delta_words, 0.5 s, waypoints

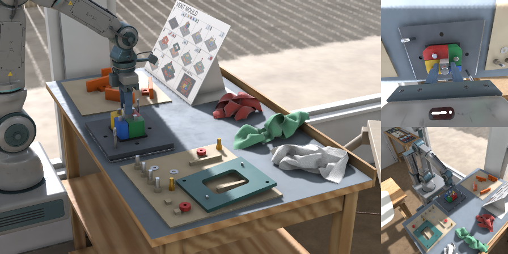R -193 721 1657, 0 100 0, 42 0 -91, 30. Base. Camera 1674, 0 43 90, 100 0 0

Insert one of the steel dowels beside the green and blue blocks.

R right 3 up 38 near 12 tipaway 0 B499500499
